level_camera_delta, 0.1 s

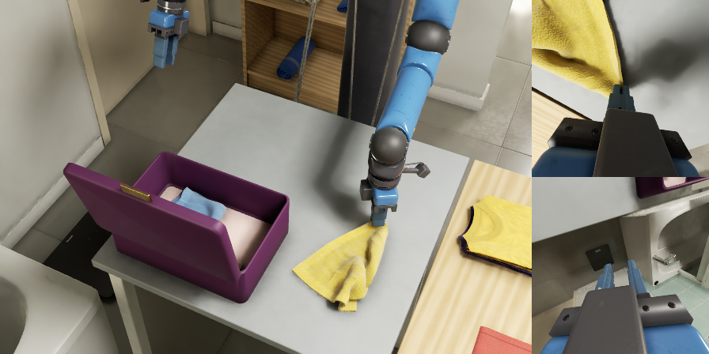R -249 1013 1307, -19 92 -33, -46 -38 -80, 28. L 248 1190 958, 1 100 -5, -5 5 100, 4. Base. Camera 1225, 0 74 67, 100 0 0

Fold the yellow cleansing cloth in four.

R500500501 L510481518503489499501 B500500500
